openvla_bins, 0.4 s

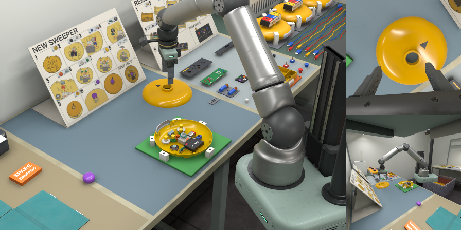R -19 -148 1970, 0 82 58, -23 -56 79, 79. Base. Camera 1112, 0 -82 -58

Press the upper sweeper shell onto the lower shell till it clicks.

127 120 140 128 135 134 182 128 128 128
